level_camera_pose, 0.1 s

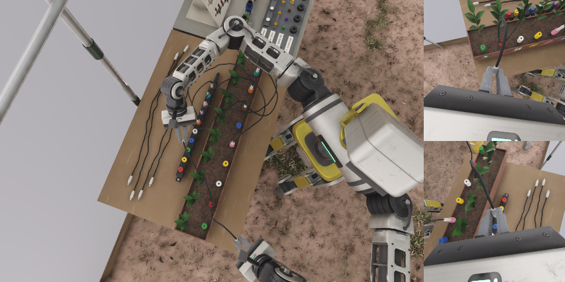R -106 881 189, 7 79 -60, -98 -5 -19, 11. L 90 850 -166, -40 86 31, 70 7 71, 11. Base. Camera 1135, 0 98 20, 100 0 0
R474720297507579440402495481011 L522712209460586531570507571011 B500500500

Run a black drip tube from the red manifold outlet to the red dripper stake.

R470727288509571430402495483000 L515718217451577540568505573000
